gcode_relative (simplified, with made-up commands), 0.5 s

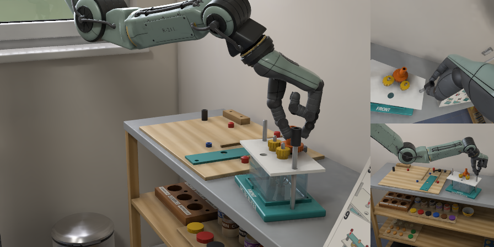R 520 -570 181, 5 -2 -100, 91 -40 6, 4, tips 20 40 148, 22 72 150, 8 54 76, -14 52 67. Camera 3 -1412 477, 31 91 -28, 94 -33 -1

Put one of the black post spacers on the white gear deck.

G91 G1 X-0.9 Y-0.1 Z-10.0 A0.0 B0.0 C0.0 S0.0
M100 (thumb) 1.0 0.4 0.5
M100 (middle) 0.0 1.0 0.1
